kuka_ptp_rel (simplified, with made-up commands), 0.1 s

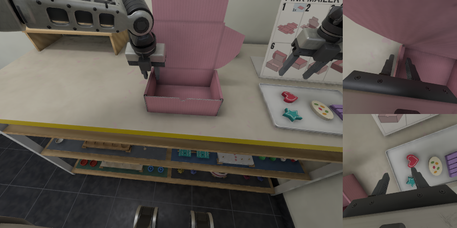R joints 95 56 -85 83 -94 91 -143, 531 -346 116, 18 -2 -98, -16 -99 -1, 60. L joints 107 28 -111 91 89 -69 64, 540 115 72, 31 0 -95, 1 -100 0, 32. Torso joints 350. Base. Head 5 50. Camera 117 7 368, 64 6 -77, 9 -100 0

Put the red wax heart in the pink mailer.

R: PTP_REL {A1 -0.82, A2 0.60, A3 -0.17, A4 -1.50, A5 -0.09, A6 -0.72, A7 -1.66}
R: GRIP(64.8)
L: PTP_REL {A1 0.88, A2 0.64, A3 0.93, A4 0.10, A5 0.84, A6 -1.08, A7 -1.49}
